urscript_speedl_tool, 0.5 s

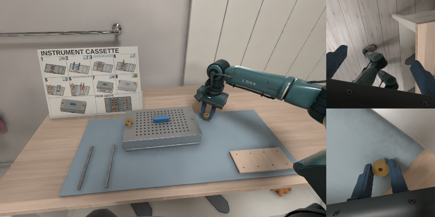R 190 444 482, 0 100 0, -79 0 61, 27. L -487 327 8, -1 100 0, 30 0 95, 110. Base. Camera 1309, 0 65 76, 100 0 0

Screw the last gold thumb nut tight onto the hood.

speedl(in_tool([0.076, 0.043, -0.097, -0.01, 0.00, -1.60]), a=5) # right
rq_move(255) # right
speedl(in_tool([0.000, 0.000, 0.000, 0.00, 0.00, 0.00]), a=5) # left
rq_move(0) # left
set_base([0.000, 0.000, 0.000])
